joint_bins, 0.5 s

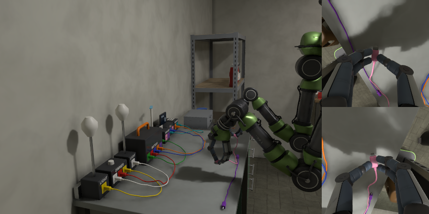R joints 5 -2 143 9 -101 162, 425 -248 66, 2 -10 -100, -96 -27 0, 9, tips 0 -16 143, 12 10 146, -12 11 146. L joints -11 8 130 10 -98 161, 493 135 67, 6 8 -100, 84 -54 1, 9, tips 0 12 143, 12 -14 146, -12 -14 146. Torso joints 565. Base. Camera 430 1237 526, 26 -94 -20, -96 -26 -4

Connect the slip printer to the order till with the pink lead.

128 128 128 128 128 128 0 128 128 128 128 128 128 128 128 128 127 120 138 128 126 129 0 128 128 129 128 128 128 128 129 127 128 128 128 128
